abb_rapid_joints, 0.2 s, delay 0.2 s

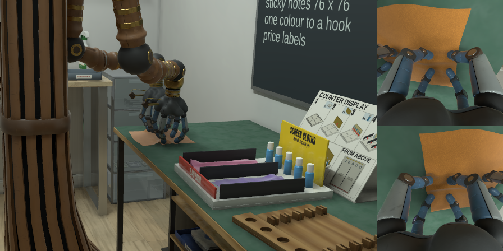R joints -19 10 -36 76 12 -76 8, 418 191 23, 0 17 -99, 70 70 12, 54, tips 0 -37 179, 36 0 179, 0 36 179, -37 0 179. L joints 6 -11 15 97 11 -89 -66, 417 346 23, 0 -16 -99, -71 70 -11, 54, tips 0 38 179, 36 0 179, 0 -36 179, -37 0 179. Torso joints 643. Base. Camera -237 -1751 548, 35 91 -23, 94 -35 4
T_ROB_R: MoveAbsJ [-18.9,9.6,-35.8,76.4,11.7,-76.5,7.6], vmax, fine, tool0;
T_ROB_R: g_MoveTo 53.8;
T_ROB_R: Set_thumb [0.0,-37.1,179.3];
T_ROB_R: Set_index [36.5,-0.1,179.0];
T_ROB_R: Set_middle [0.0,36.4,179.0];
T_ROB_R: Set_ring [-36.8,0.3,179.1];
T_ROB_L: MoveAbsJ [5.9,-10.9,14.5,96.5,11.4,-89.3,-65.7], vmax, fine, tool0;
T_ROB_L: g_MoveTo 53.9;
T_ROB_L: Set_thumb [0.0,37.6,179.5];
T_ROB_L: Set_index [36.3,0.0,179.1];
T_ROB_L: Set_middle [0.0,-35.9,178.9];
T_ROB_L: Set_ring [-37.0,-0.1,179.2];
Set_torso [642.8];
Set_base [0.0,0.0,0.0];

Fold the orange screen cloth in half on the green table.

T_ROB_R: MoveAbsJ [-18.3,8.8,-35.6,76.9,11.3,-75.9,6.9], vmax, fine, tool0;
T_ROB_R: g_MoveTo 16.2;
T_ROB_R: Set_thumb [0.0,-16.4,173.2];
T_ROB_R: Set_index [11.7,-0.2,170.1];
T_ROB_R: Set_middle [0.0,11.6,170.1];
T_ROB_R: Set_ring [-11.4,0.4,170.3];
T_ROB_L: MoveAbsJ [6.2,-10.8,14.9,96.0,11.9,-89.0,-66.3], vmax, fine, tool0;
T_ROB_L: g_MoveTo 16.9;
T_ROB_L: Set_thumb [0.0,17.0,173.1];
T_ROB_L: Set_index [11.6,0.0,170.2];
T_ROB_L: Set_middle [0.0,-11.5,170.0];
T_ROB_L: Set_ring [-11.9,0.0,170.2];
Set_base [0.0,-0.1,0.0];
